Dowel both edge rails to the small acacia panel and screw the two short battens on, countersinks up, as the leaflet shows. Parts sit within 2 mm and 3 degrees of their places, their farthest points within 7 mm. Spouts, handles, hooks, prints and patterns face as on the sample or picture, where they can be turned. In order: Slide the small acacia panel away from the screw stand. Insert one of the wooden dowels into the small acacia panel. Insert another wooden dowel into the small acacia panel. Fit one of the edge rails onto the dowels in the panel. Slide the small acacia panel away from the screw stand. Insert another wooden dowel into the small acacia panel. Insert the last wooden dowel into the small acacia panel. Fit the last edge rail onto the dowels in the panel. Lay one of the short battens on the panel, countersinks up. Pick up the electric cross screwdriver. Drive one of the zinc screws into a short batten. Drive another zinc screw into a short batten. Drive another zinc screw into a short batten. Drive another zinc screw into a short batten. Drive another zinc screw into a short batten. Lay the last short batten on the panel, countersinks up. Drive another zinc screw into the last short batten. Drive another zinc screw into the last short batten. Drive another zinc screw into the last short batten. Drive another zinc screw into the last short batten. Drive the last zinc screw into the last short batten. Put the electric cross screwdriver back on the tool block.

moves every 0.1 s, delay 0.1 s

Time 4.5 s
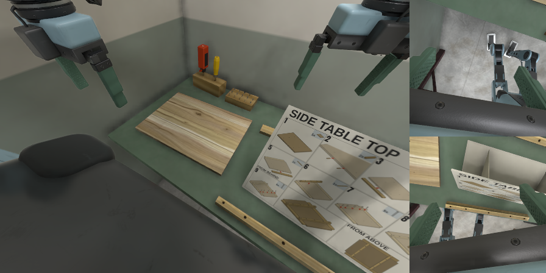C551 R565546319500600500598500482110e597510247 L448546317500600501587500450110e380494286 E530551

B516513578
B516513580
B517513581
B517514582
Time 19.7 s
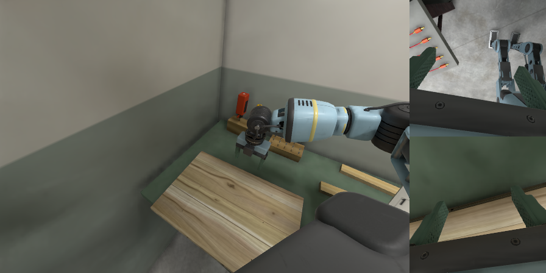C540 R546622352503600502578499437081e609547314 L413561236500600501596500529110e367531178 E475540

R502495507505518496460
R502495507505518496460
R502495506505517496473e494495504
R502495506505517496500
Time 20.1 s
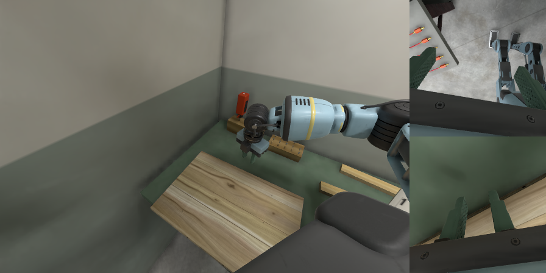C540 R547619355510599508558501419024e608547315 L413561236500600501596500529110e367531178 E475540

R503496506505518496500
R503496506505518497500
R503495506505517497500
R503495506505517497500
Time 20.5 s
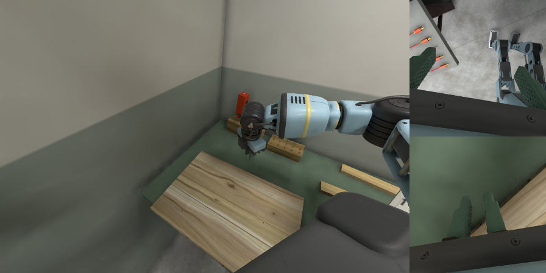C540 R549617358518598512535505406018e605545317 L413561236500600501596500529110e367531178 E475540

R503496506506518497500
R504496506507517498500
R505496505507517498500
R506496505508517499500
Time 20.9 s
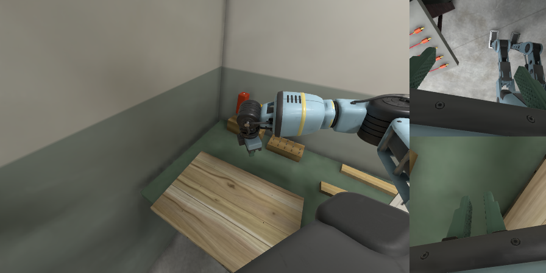C540 R550615360526595515509513401018e603545318 L413561236500600501596500529110e367531178 E475540

R506496506509516499500e498496501
R506496506509516499500
R506496506510516499500
R507496506511515500500
